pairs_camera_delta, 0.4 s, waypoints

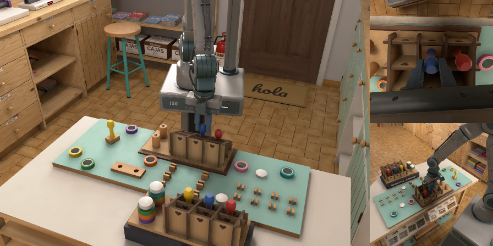R 61 14 1195, 0 83 55, 96 15 -22, 25. Base. Camera 1592, 0 -83 -55

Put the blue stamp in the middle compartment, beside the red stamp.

position x=+0 y=+10 z=+8 rotation rx=-0.2 ry=+0.0 rz=+0.0 grip=-25 | base forward=+0 left=+0 turn_left=+0.0
